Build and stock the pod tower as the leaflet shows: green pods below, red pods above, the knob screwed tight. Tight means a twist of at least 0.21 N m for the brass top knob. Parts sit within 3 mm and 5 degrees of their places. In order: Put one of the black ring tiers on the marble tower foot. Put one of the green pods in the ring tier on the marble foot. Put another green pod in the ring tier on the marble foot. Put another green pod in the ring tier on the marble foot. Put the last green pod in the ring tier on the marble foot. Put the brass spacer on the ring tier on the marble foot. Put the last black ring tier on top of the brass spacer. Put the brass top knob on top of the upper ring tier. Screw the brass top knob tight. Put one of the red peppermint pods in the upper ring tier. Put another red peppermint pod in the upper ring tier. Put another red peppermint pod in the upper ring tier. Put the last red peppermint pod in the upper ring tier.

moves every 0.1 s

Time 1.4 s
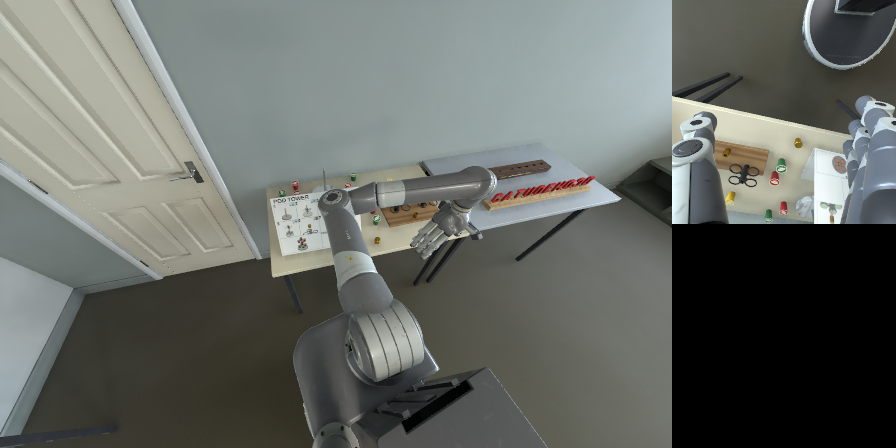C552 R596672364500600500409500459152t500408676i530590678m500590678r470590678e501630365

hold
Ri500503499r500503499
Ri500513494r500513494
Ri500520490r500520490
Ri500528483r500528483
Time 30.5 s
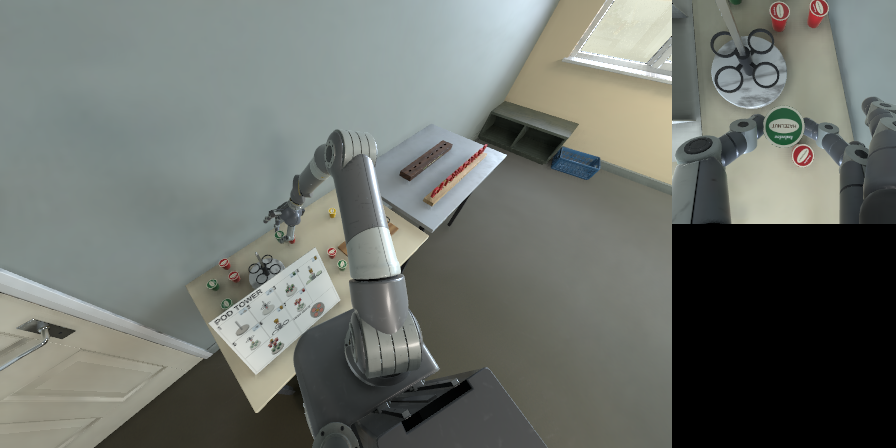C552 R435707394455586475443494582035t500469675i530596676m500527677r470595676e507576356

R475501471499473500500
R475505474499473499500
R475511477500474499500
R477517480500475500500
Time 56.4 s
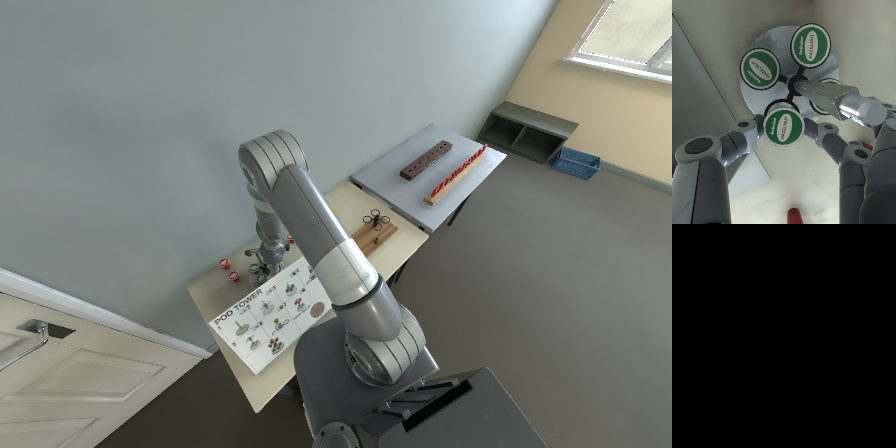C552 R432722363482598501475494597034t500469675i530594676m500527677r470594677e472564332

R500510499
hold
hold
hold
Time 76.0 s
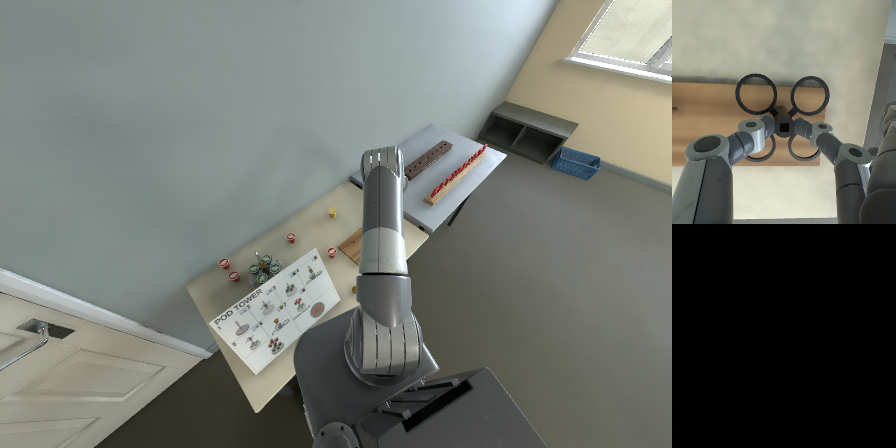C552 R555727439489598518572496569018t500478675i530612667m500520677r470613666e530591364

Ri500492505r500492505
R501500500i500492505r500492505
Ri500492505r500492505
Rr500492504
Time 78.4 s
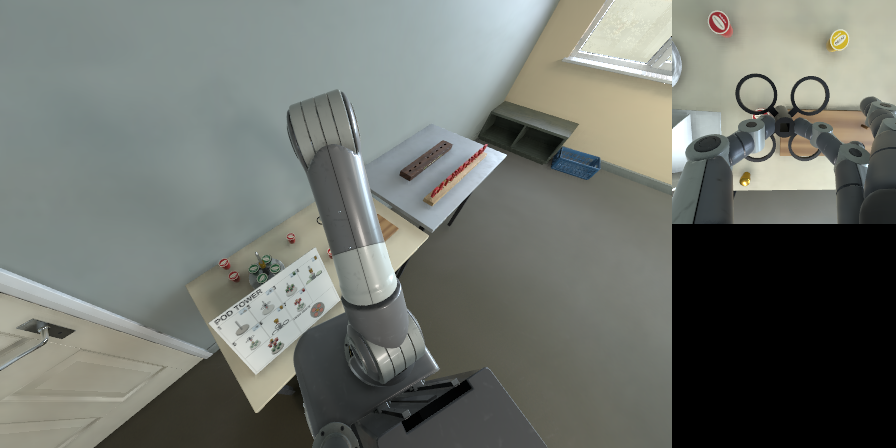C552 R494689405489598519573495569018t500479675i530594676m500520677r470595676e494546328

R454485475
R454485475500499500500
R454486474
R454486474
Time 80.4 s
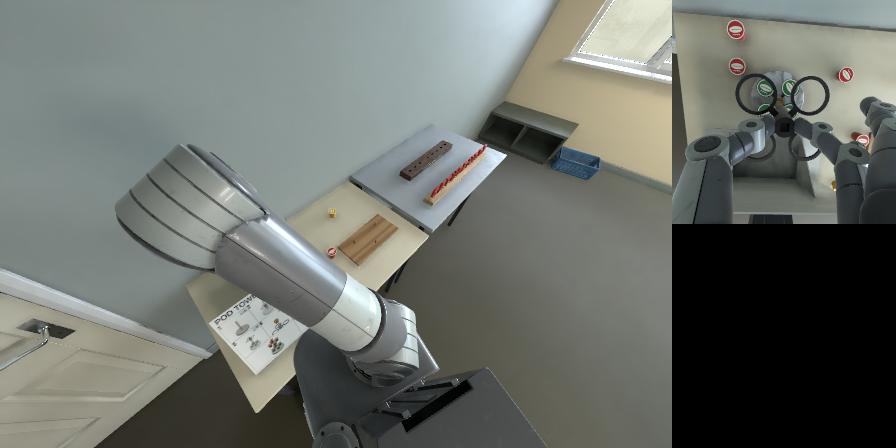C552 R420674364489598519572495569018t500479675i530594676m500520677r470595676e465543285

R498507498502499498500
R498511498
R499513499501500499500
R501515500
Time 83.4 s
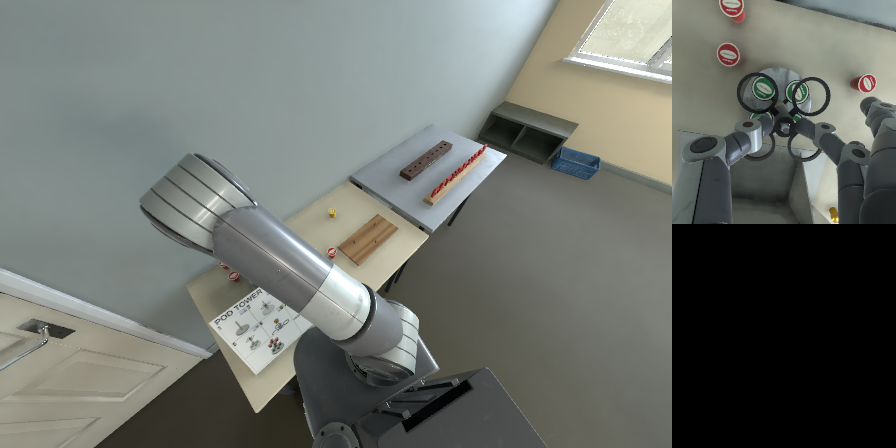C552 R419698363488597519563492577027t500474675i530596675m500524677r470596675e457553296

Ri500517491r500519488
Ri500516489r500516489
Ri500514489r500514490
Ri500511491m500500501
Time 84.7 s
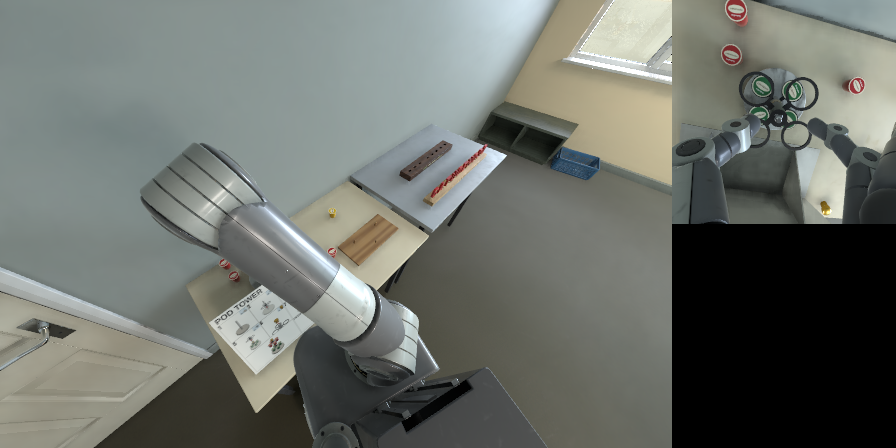C552 R422689366487597519559492580056t500459676i530625657m500539678r470625657e463548296

R529497527499483500500e519495527
R533502529499481500500
R533504529499481500500
R534505529499481500500
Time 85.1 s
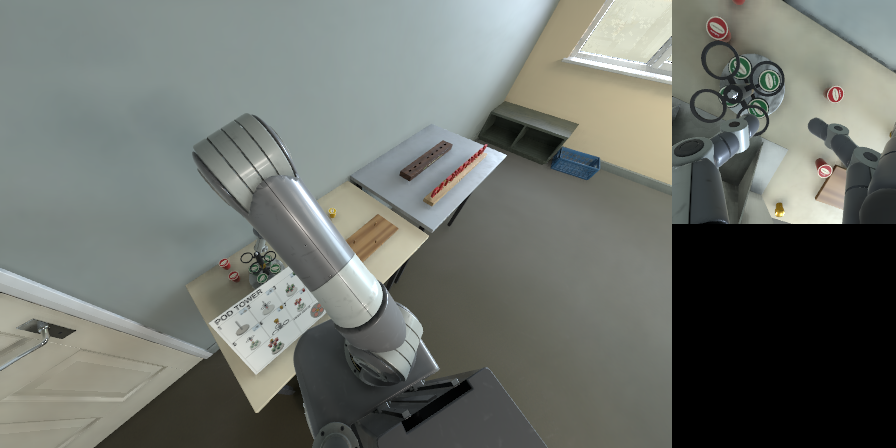C552 R435689377483597514535493593057t500458676i530625657m500539678r470625657e473546310

R536507529499480500500
R538508529500480500500
R541510529500479500500
R544512528499477500500
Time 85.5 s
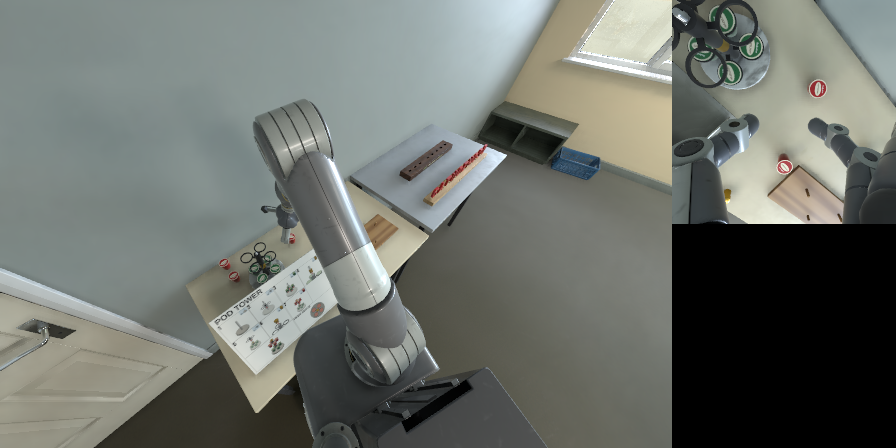C552 R451693390480598508504493600058t500458676i530625657m500539678r470625657e486549326

R547514524499476500500
R549516519499477500500
R550517512499477500500
R550518503499477500500
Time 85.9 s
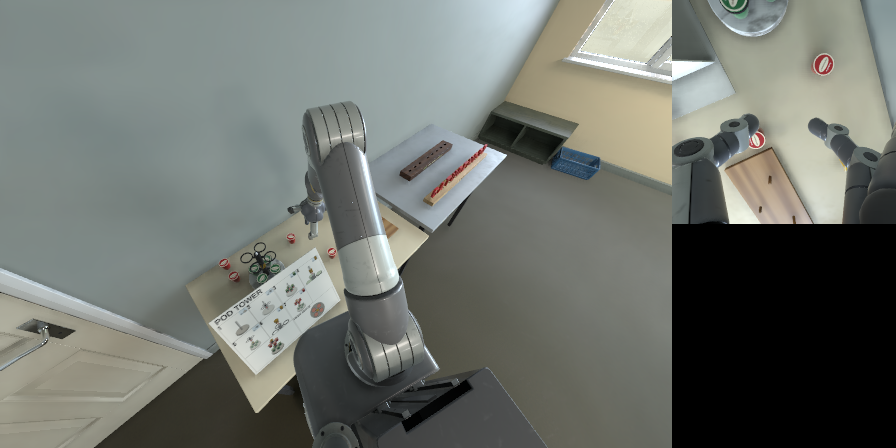C552 R472700398479598498467495594058t500458676i530625657m500539678r470625657e501555340

R548519493500477500500
R546520484500477500500e527507511
R542520475499477499500
R538520470499477499500
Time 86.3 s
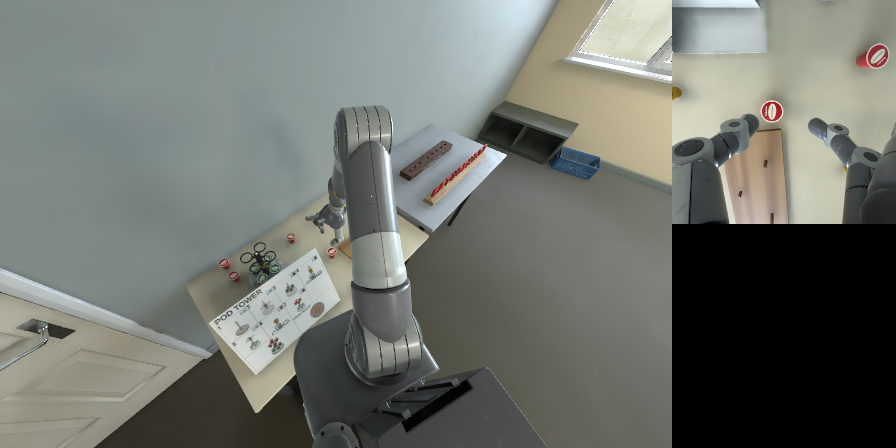C552 R493709392481598490436495577058t500458676i530625657m500539678r470625657e514558346

R535519465500480499500
R533519461500484499500
R529518459500490500500
R527518458
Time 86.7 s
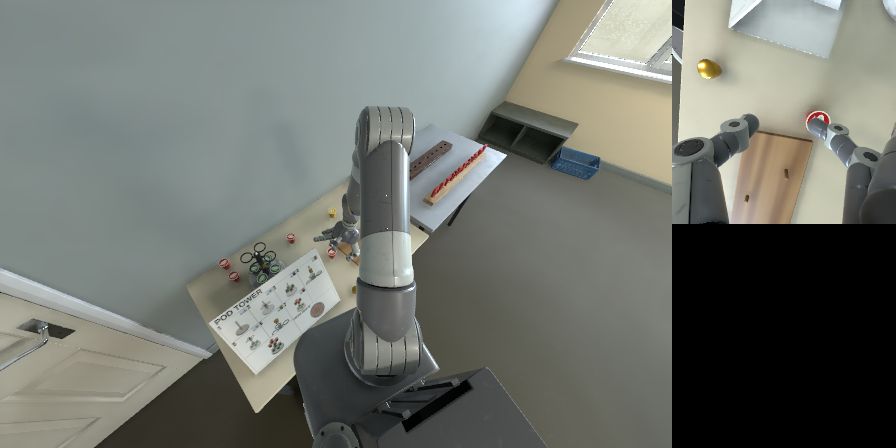C552 R508717375484598486419495559058t500458676i530625657m500539678r470625657e525559347

R526519457
R525519455
R523520457
R521520460
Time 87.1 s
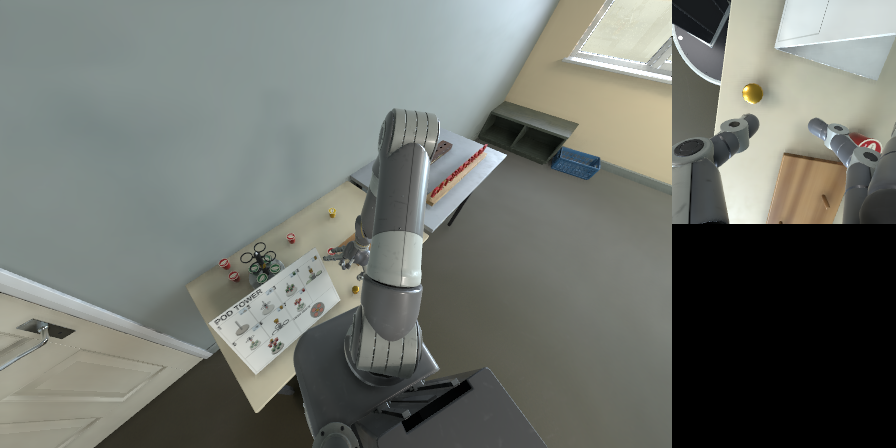C552 R519726356484598486419495559058t500458676i530625657m500539678r470625657e537561348

R517520467
R511518478
R506512488
R502505495
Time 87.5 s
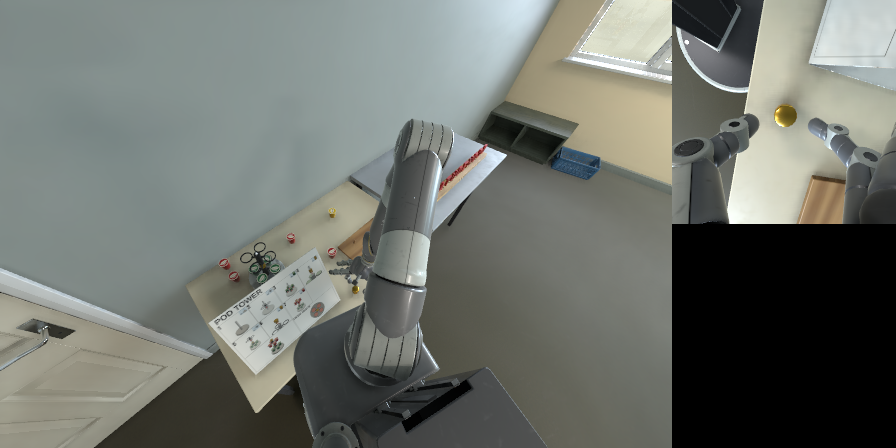C552 R524733345484598486419495559058t500458676i530625657m500539678r470625657e545568350

hold
hold
R500501501t500501500m500499500
R497507501t500509500m500491500
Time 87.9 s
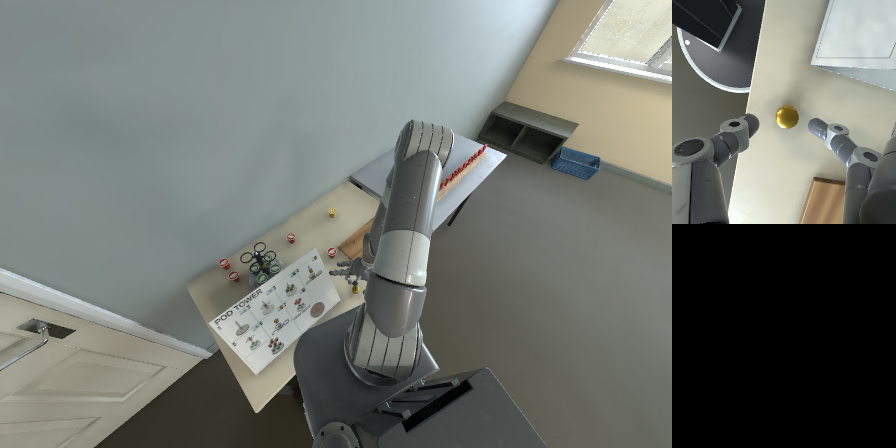C552 R524734345484598486419495559057t500458676i530625657m500539678r470625657e545568351

R495513502t500512500m500488500
R496516501t500512500m500488500
R499514501t500512500m500488500
R500508500t500502500m500496499
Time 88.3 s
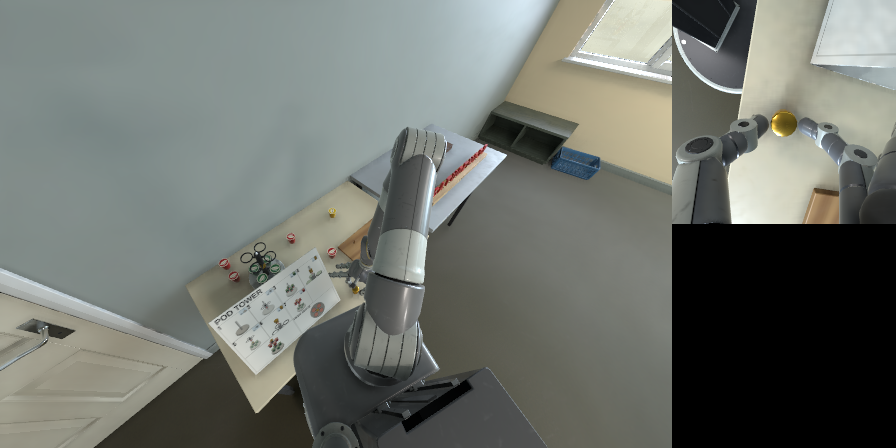C552 R523740346484598486419496559031t500471676i530625657m500526678r470625657e545574354

Rt500506498i500497502m500491497r500496504
Rt500509497i500494506m500485495r500493506
Rt500511496i500493506m500483494r500493506
Ri500492506r500492506
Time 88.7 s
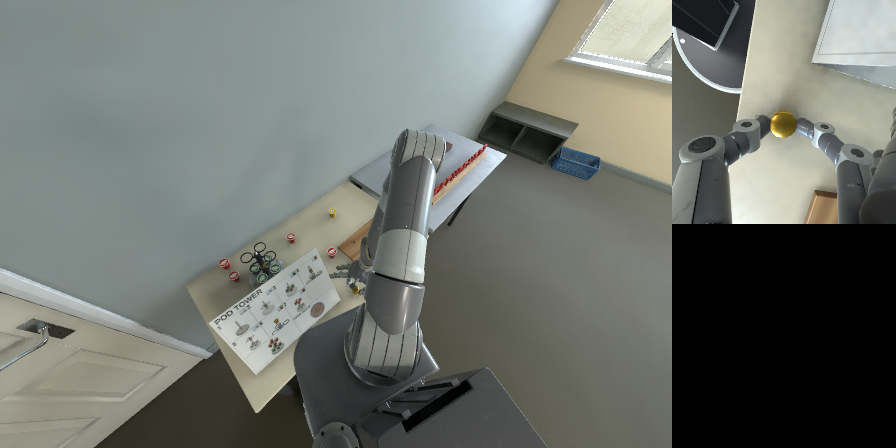C552 R523741346484598486419496559026t500473675i530620661m500522677r470619662e545575355

Rt500511497i500492506r500492506
R500498500i500492506r500492506
R497489503i500492505r500492505
R493479507i500492505r500492505
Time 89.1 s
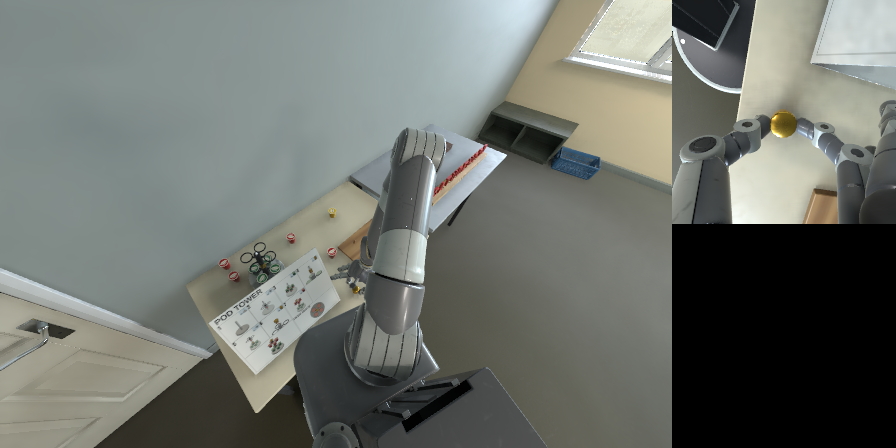C552 R522739346484598486419495559025t500474675i530610669m500522677r470610669e544573354

R486474516i500492505r500493504
R478473526i500492505r500493504
R472473532
R469473533499500500500i500497501r500495502e460481491
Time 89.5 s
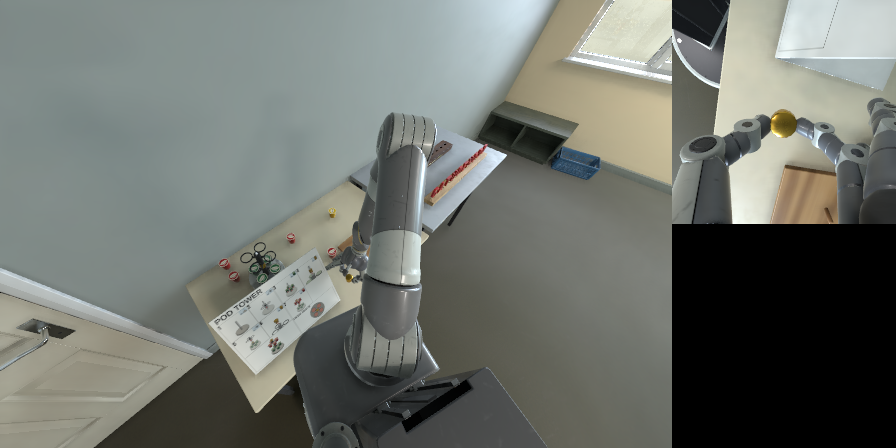C552 R513727356485598486419496559025t500474675i530600674m500522677r470601674e533562349

R468474533e461484491
R466475533500498500500i500499500r500497501e467488491
R465475532500492500500i500497501r500496501e470491491
R463475530500484500500i500496502e472494493
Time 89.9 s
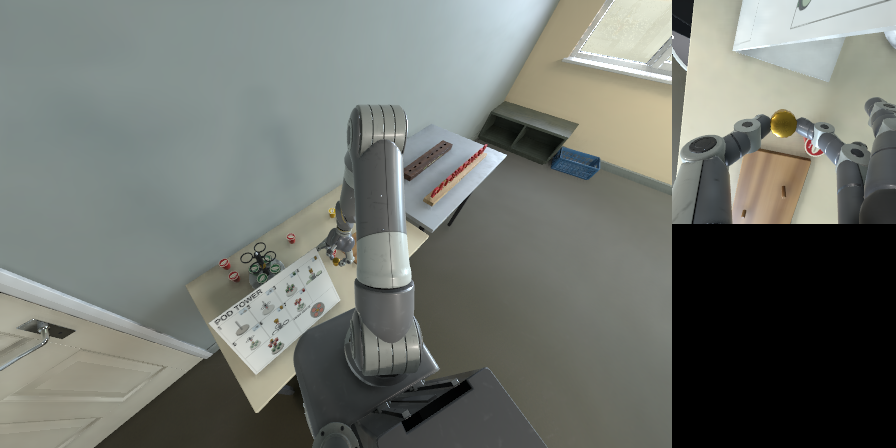C552 R498716371485598485416496554025t500474675i530598675m500522677r470596675e517557345

R461476526500479500500
R459476522500476500500
R456476518500475500500
R454475514500475500500
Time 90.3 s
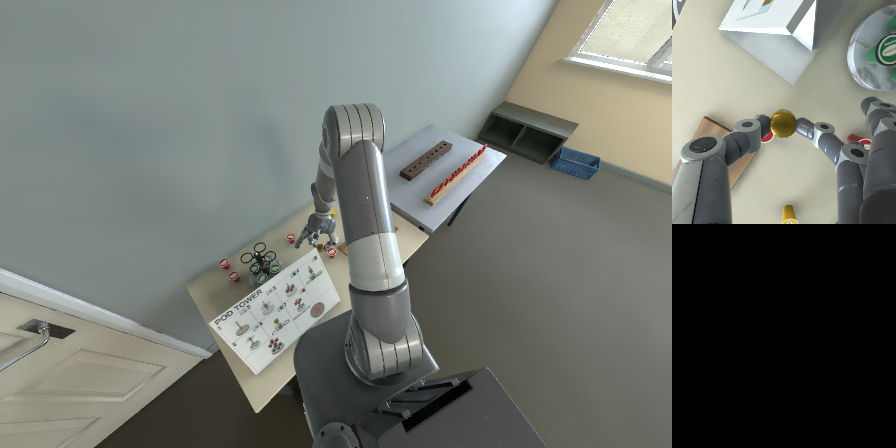C552 R480705381492598480402496522025t500474675i530595676m500522677r470594676e506556343

R453476507500475500500
R452477502500475500500
R452478496500475500500
R452479492500475500500
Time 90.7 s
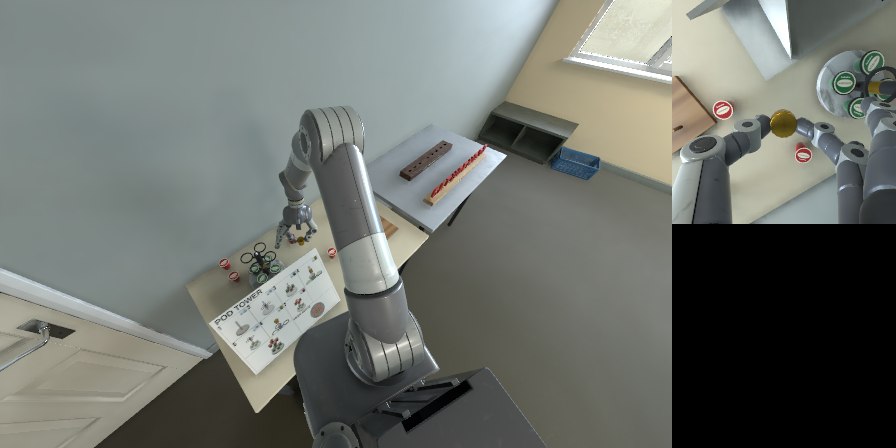C552 R460695382500598479402496483025t500474675i530595676m500522677r470594676e497556339

R451481487500475500500
R452482483500476500500
R453484480500476500500
R454486478500476500500
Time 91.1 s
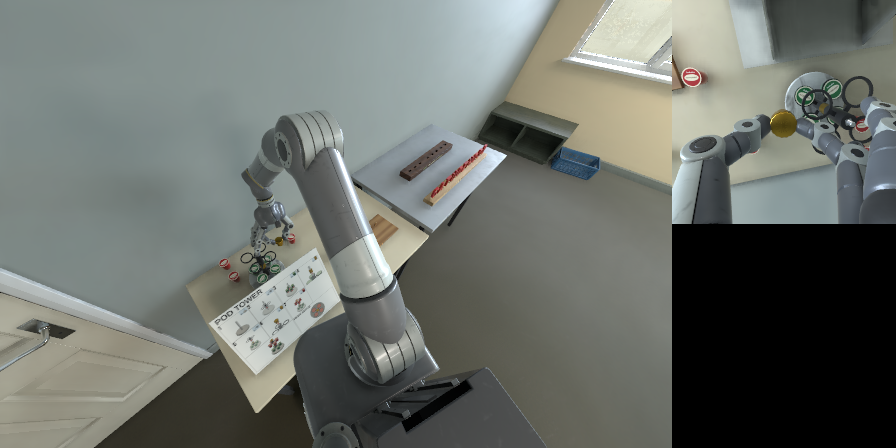C552 R438687375508598480415496447025t500474675i530595676m500522677r470594676e487556335

R456489478500476500500
R459492478500478500500
R468499483500483500500
R479505489500488500500
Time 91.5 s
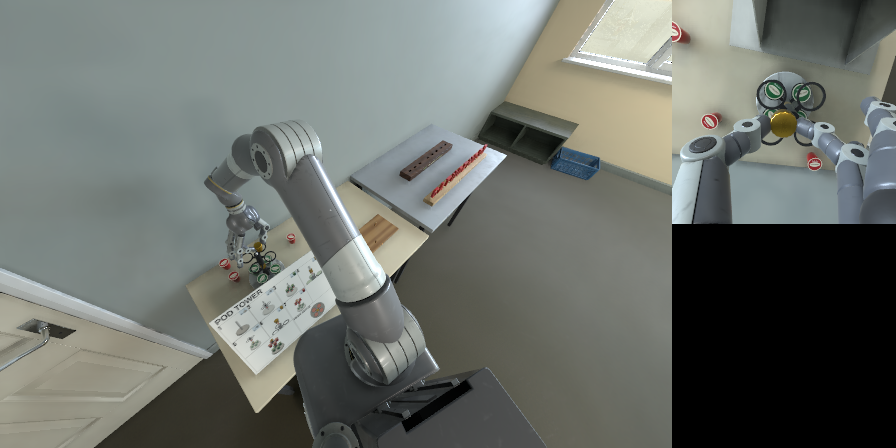C552 R421684366514598484437496423025t500474675i530595676m500522677r470594676e478559332

R491505495500493500500
R498501498
hold
hold
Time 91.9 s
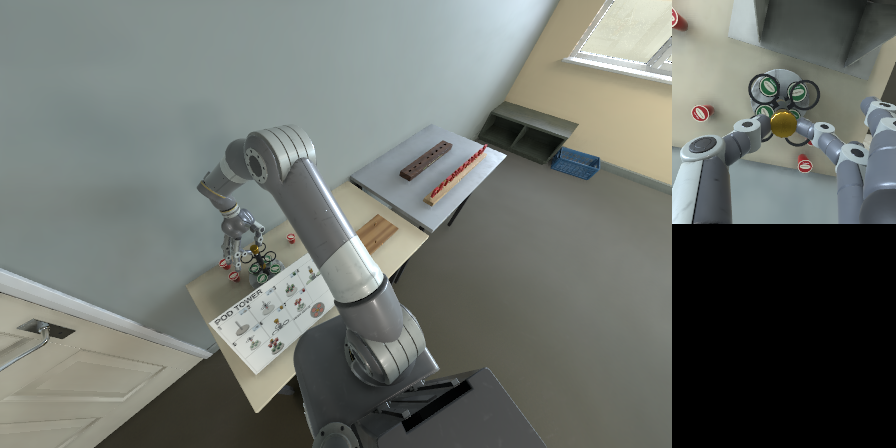C552 R419685364515598485442497419025t500474675i530595676m500522677r470594676e476560331

R499501501
R498504501499501501500
R498505501
R499505501500500500500
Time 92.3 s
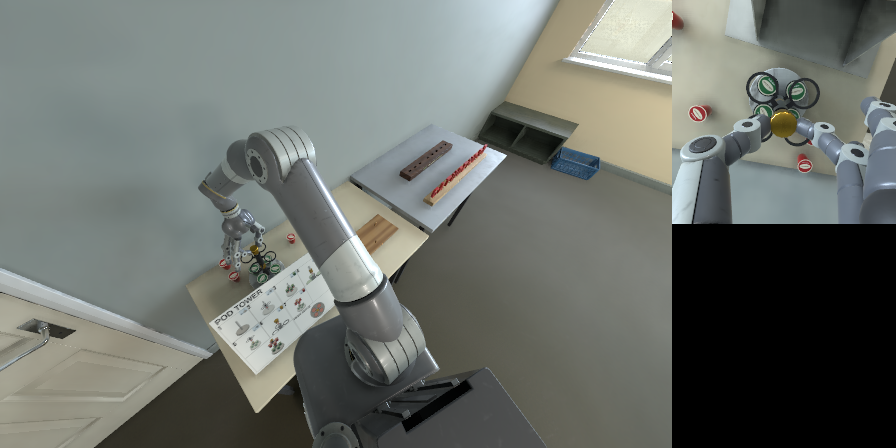C552 R418687364514598484441495419025t500474675i530595676m500522677r470594676e475561332

R500504500
R500504500
hold
hold
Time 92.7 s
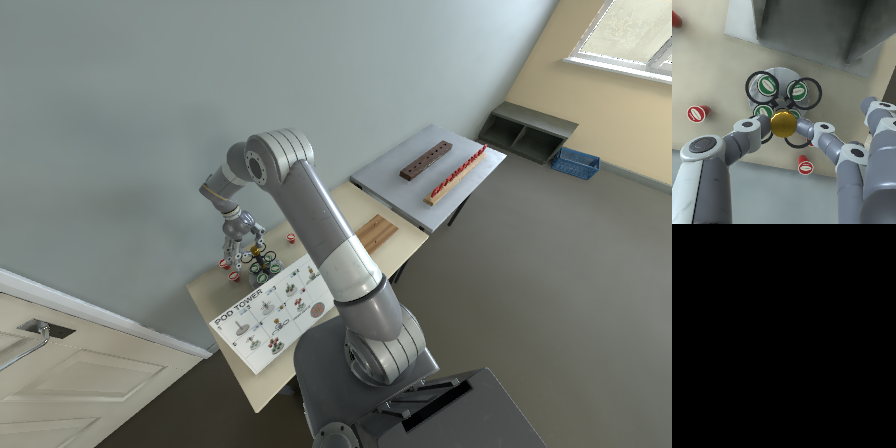C552 R418689365515598484441496419025t500474675i530595676m500522677r470594676e475562333

hold
R500500499
Rt500508498m500489497
R500500500t500503499m500496499
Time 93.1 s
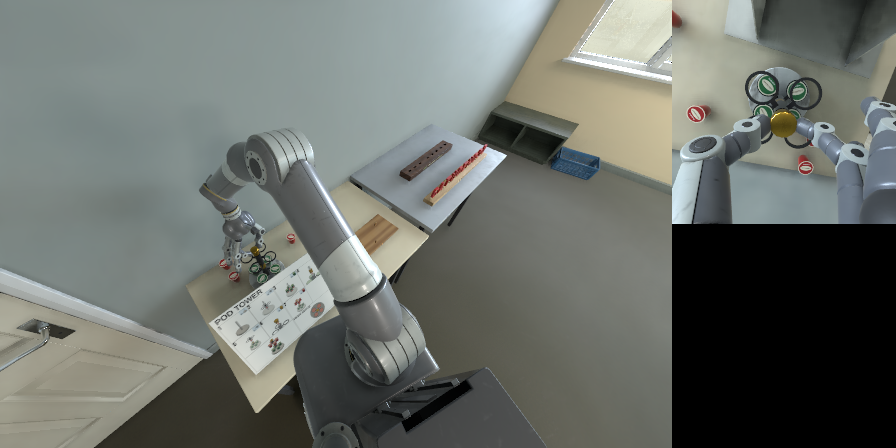C552 R418689364515598484441496419026t500473676i530595676m500523678r470594676e475562333

Rt500499500m500501500
Rt500498500m500502500
R500500500t500497500m500503500
Rt500496500m500504500
R500501500t500495500i500514492m500506500r500513493
Ri500520488r500517491
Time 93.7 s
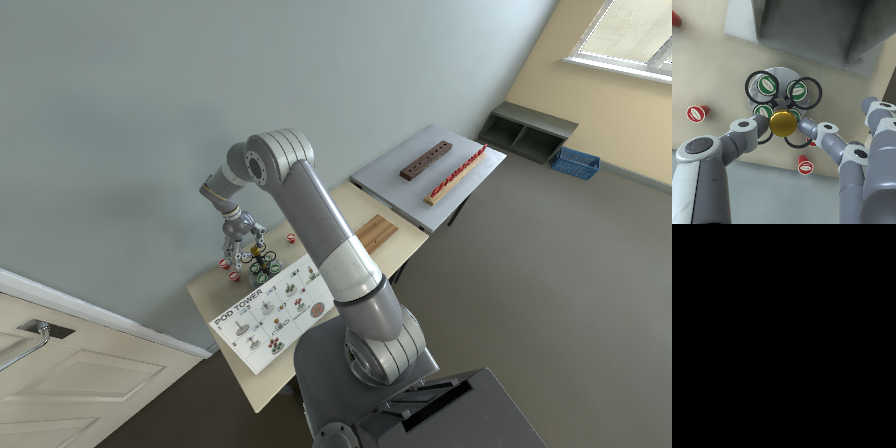C552 R418689365515598484441496419036t500469676i530598675m500528678r470597675e475562333

R500501500i500520487r500522487
Ri500515490m500502500
Ri500510492r500510493
Ri500507494r500508494
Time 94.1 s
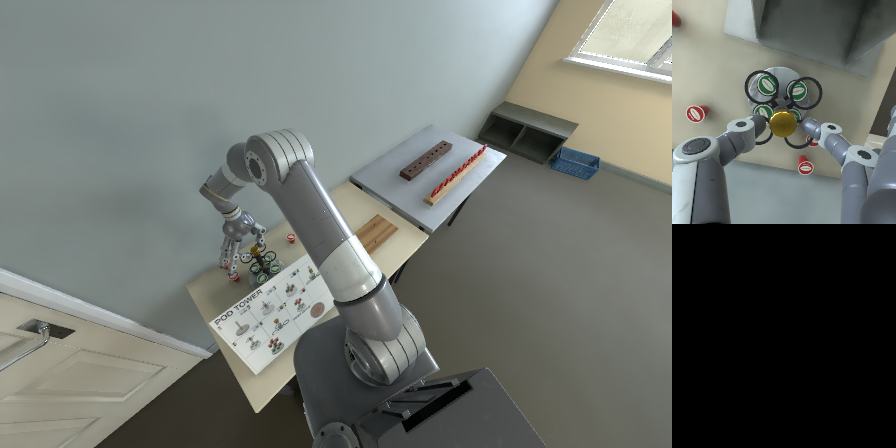C552 R418689365515598484441496419041t500466676i530622660m500531678r470618662e474563333

Rr500506495
R500500500500498500500t500503500i500505496m500497500
R501500499501490502500i500505496m500495499r500501499
R501499498503479504500i500505495m500498500r500501499
